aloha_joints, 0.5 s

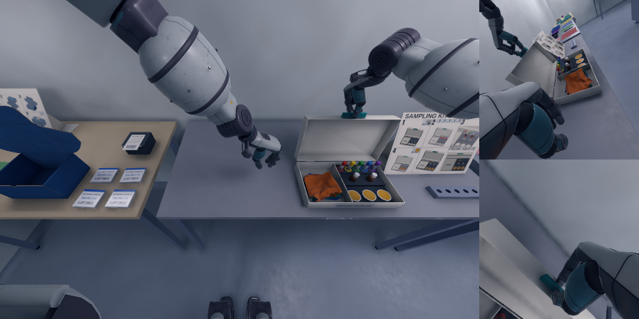R joints 92 64 -75 95 62 -83 22, 719 -482 282, -23 -31 -92, 97 1 -25, 0, tips 22 44 152, 24 71 154, 9 55 79. L joints 135 9 -147 117 -3 -7 121, 536 -102 166, 0 0 -100, -34 94 0, 21, tips 22 -37 153, 30 -79 155, 6 -78 154. Torso joints 546. Base. Head 0 50. Camera 135 0 671, 64 0 -77, 0 -100 0
[2.362, 0.150, -2.558, 2.038, -0.057, -0.116, 2.116, 0.17, 0.022, -0.037, 0.153, 0.030, -0.079, 0.155, 0.006, -0.078, 0.154, 1.608, 1.114, -1.313, 1.660, 1.074, -1.450, 0.385, 0.00, 0.022, 0.044, 0.152, 0.024, 0.071, 0.154, 0.009, 0.055, 0.079, 0.546, 0.000, 0.000, 0.000, 0.000, 0.873]

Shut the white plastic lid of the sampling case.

[2.362, 0.150, -2.558, 2.038, -0.057, -0.115, 2.115, 0.17, 0.022, -0.037, 0.153, 0.030, -0.078, 0.155, 0.006, -0.078, 0.155, 1.595, 1.154, -1.304, 1.729, 1.048, -1.424, 0.428, 0.00, 0.022, 0.045, 0.152, 0.025, 0.067, 0.153, 0.009, 0.055, 0.079, 0.546, 0.000, 0.000, 0.000, -0.002, 0.873]
